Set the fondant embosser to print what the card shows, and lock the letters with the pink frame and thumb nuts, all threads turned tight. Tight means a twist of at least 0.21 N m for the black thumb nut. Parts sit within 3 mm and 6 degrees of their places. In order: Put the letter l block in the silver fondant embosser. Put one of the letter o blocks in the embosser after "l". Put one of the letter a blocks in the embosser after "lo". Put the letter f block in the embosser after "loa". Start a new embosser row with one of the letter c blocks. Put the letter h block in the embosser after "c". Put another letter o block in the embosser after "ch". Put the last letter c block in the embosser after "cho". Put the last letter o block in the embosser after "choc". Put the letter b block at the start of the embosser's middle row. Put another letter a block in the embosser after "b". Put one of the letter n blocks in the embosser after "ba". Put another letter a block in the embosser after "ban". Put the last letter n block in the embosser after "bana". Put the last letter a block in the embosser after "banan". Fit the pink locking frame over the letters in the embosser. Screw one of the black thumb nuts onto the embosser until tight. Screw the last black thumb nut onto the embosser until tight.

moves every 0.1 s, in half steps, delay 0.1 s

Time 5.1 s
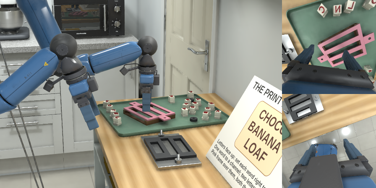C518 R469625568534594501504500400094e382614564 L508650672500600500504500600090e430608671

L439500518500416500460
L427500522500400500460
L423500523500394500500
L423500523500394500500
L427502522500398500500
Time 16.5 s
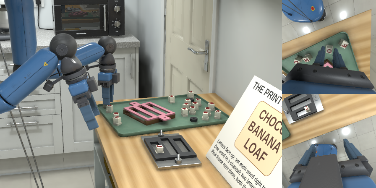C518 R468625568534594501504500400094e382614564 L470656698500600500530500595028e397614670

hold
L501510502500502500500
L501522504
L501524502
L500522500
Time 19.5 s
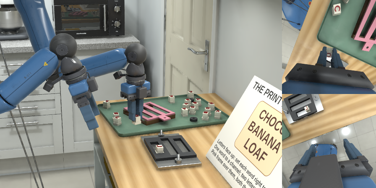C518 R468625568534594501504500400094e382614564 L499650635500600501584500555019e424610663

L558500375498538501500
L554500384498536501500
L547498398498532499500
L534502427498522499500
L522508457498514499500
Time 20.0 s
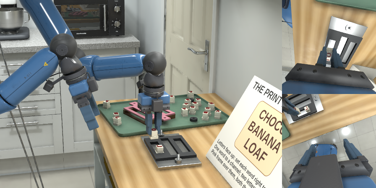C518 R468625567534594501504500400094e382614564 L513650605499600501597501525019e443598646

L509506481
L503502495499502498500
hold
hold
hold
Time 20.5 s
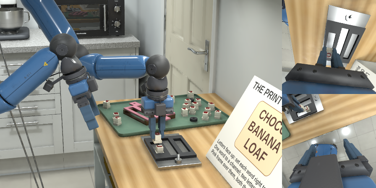C518 R468625568534594501504500400094e382614564 L515651601500600500598500521019e446595642

hold
hold
hold
L501502502
L501506504
L503508503501500502500
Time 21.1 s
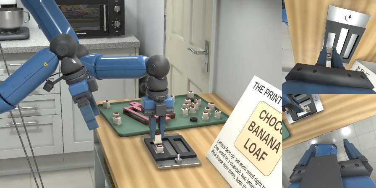C518 R468625568534594501504500400094e382614564 L515652601500600500598500521019e446595642

L502510501
L500510500
L498510501
L498510501
L500510500
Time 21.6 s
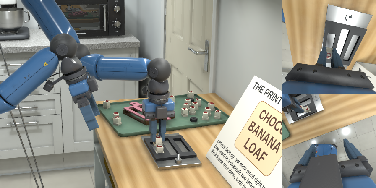C518 R468625568534594501504500400094e382614564 L516654601499600500598501521019e447595642

L500510500
L500510500
L500512500
L500510500
L500508500
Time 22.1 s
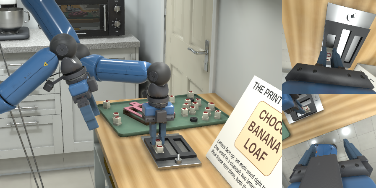C518 R468625568534594501504500400094e382614564 L515658602499600500598501521019e447595642

L499508498
L499506498
L499504498500500500510
L500502500500500500509
hold
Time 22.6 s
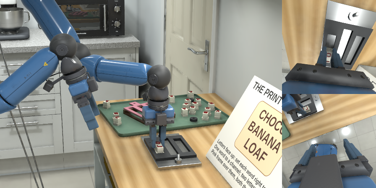C518 R468625568534594501504500400094e382614564 L516660601499600500598501521019e448594642

L500500500
hold
hold
hold
hold
L500490500
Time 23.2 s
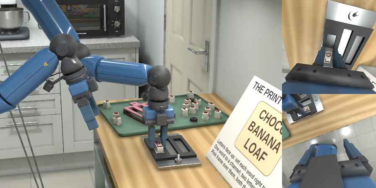C518 R468625568534594501504500400094e382614564 L516660601499600500598501521028e448594642

L500480500
L501472502
L502474508500498500500
L509482527500488500500
L517494549500474500500
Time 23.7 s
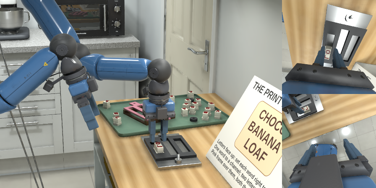C518 R468625567534594501504500400094e382614564 L516654602500600500597500523028e447595642

L529500577500460500500
L537500600500450500500
L541500613500444500500
L542500617500440500500
L544498617502440499500
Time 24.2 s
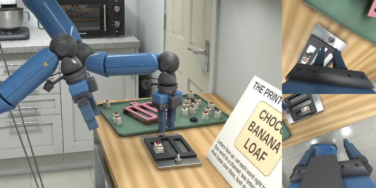C518 R468625568534594501504500400094e382614564 L525654627499600500578501562028e449596652

L544498617502440499500
L542500617502440499500
L544500617500440500500
L544500617500442500500
L543498615501442498500
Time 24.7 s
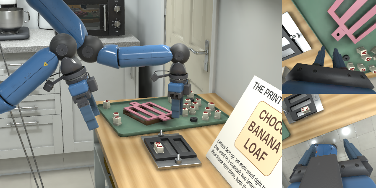C518 R468625568534594501504500400094e382614564 L537654660499600499531501595028e457593665

L540498611502444499500
L535500600502450499500
L526504574502462499500
L517508549500474500500
L509506525499488498500
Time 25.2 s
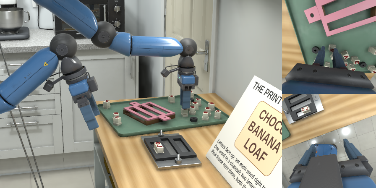C518 R468625568534594501504500400094e382614564 L547655685499600500487500599028e468582677

L504502507
L500500500502500499500
hold
L499500498500500500500
hold
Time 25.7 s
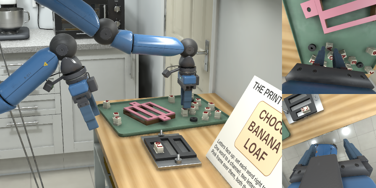C518 R468625568534594501504500400094e382614564 L547656687500600500483500599028e470579679

hold
hold
L500508500500498500500
L498518501
L498522501
L501522502
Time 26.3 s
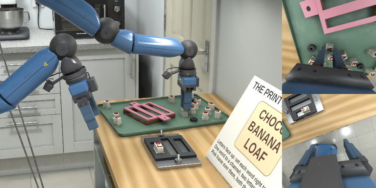C518 R468625568534594501504500400094e382614564 L547658687500600500482500598028e471579679

L501514502
L500506500499498498472
hold
L500500500500500500500
L500500500
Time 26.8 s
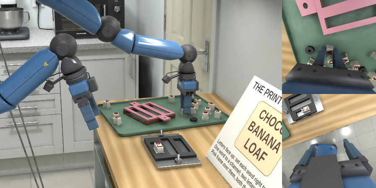C518 R468625568534594501504500400094e382614564 L547661687500600500481500598028e472577679

hold
hold
L500498500
L500492500
L500480500
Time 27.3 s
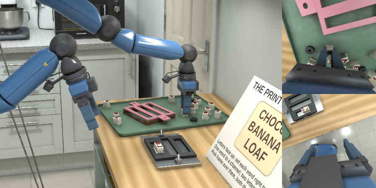C518 R468625568534594501504500400094e382614564 L547661688500600500482500598019e472577679

L498460499
L497448497
L494456487500492500500
L488472470501484502500
L476488442501468502500
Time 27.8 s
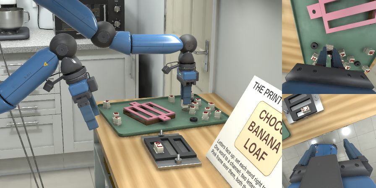C518 R468625568534594501504500400094e382614564 L547651686500600500478500597019e468582678

L465498414500452500500
L455500394500440500500
L452500384500434500500
L451500380500432500500
L450500381498432501500
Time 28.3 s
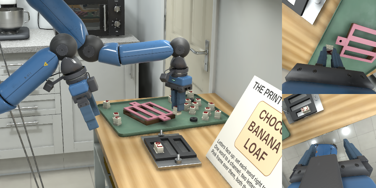C518 R468625568534594501504500400094e382614564 L536650659500600501433500574019e457593667

L450500381498432501500
L451500380498432501500
L451500380498432501500
L452500382498432501500
L454500390500436500500
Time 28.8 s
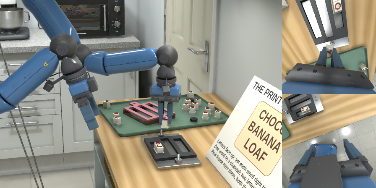C518 R468625568534594501504500400094e382614564 L522650626500600500402500519019e448598655

L460500403500444500500
L471504431498460501500
L483508459498476501500
L493506483498488501500
L498502494
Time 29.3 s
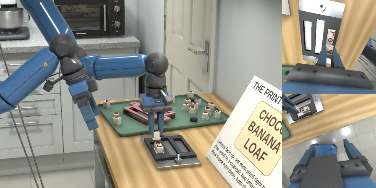C518 R468625567534594501504500400094e382614564 L514651607500600500402500480019e444598646

hold
hold
hold
L501502502
L501508504
L501510504
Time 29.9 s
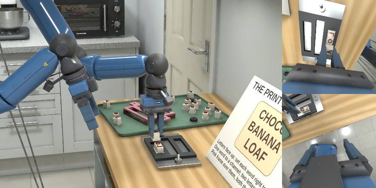C518 R468625568534594501504500400094e382614564 L514652606500600500402500479019e445598645

L501510502
L502510499
L500510500
L500510500
L500510500
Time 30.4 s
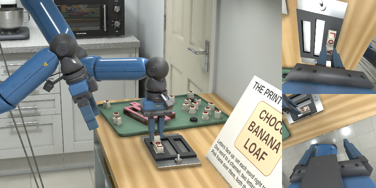C518 R468625568534594501504500400094e382614564 L514655607500600500402500479019e445598646

L500510500
L498510501
L498512501
L499510498
L501508498
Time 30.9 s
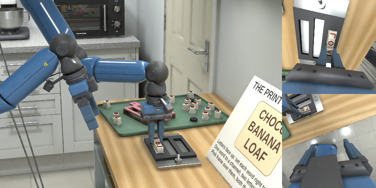C518 R468625568534594501504500400094e382614564 L514658607500600500402500479019e444598646

L501508498
L500506500
L500504500500498500510
L500502500500498500509
hold
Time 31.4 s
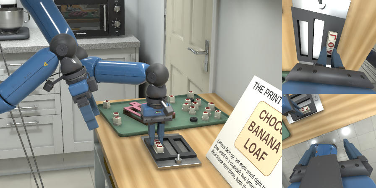C518 R468625568534594501504500400094e382614564 L515660606500600500402500478019e445597645

hold
hold
hold
hold
hold
L498490501
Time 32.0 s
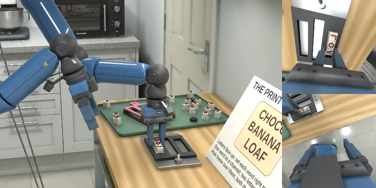C518 R468625568534594501504500400094e382614564 L515660606500600500402500478028e445597645

L500480500
L499472502
L496472507
L486482526500494500500
L476494550500488500500
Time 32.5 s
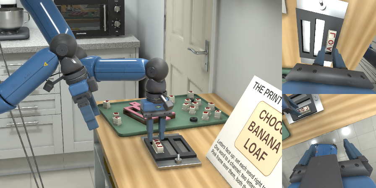C518 R468625568534594501504500400094e382614564 L514655607500600500402500478028e444598646

L463500580500484500500
L452500606500478500500
L445500620500474500500
L442500625501474502500
L442500625502474501500
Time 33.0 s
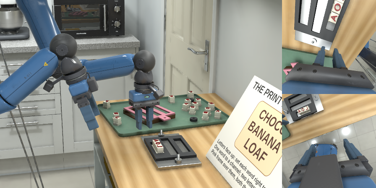C518 R468625568534594501504500400094e382614564 L504654630501600499408500462028e430608659

L442502625502472501500
L442502625502472501500
L442500625502474501500
L440500626500474500500
L440502626500472500500
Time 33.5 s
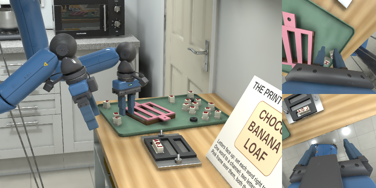C518 R468625568534594501504500400094e382614564 L488654665500600500420500440028e410613670

L442502625502472501500
L444500625502474501500
L447500620502474501500
L450502609502476501500
L462506583502482501500
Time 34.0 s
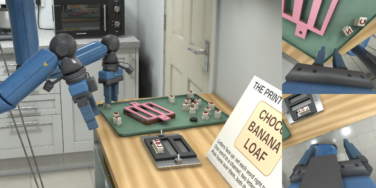C518 R468625568534594501504500400094e382614564 L472654698500600499438499421028e400614671

L476510556502490501500
L489508530502496501500
L497504511502498499500
hold
hold
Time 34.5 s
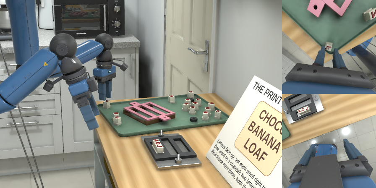C518 R468625568534594501504500400094e382614564 L466655711500600499446500416028e400614671

hold
L501504502
L502508501502498501500
L502514501
L502518499500500500500
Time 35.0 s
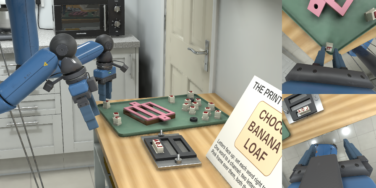C518 R468625568534594501504500400094e382614564 L467657711500600501446500416028e400614671

L500520500
L500518500
L500512500
L500506500500500500472
L500502500
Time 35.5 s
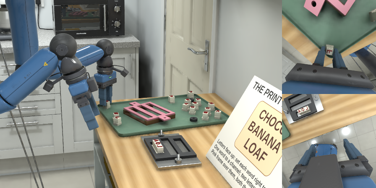C518 R468625568534594501504500400094e382614564 L467661711500600500446500416028e399614671

hold
hold
hold
hold
hold
L500492500
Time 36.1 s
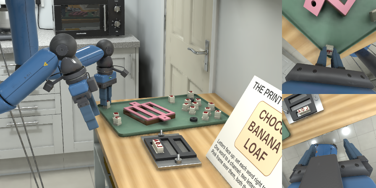C518 R468625568534594501504500400094e382614564 L467662711500600500446500416019e399614671

L500480500
L500460500
L499446498
L505454486500504500500
L513472472500508500500
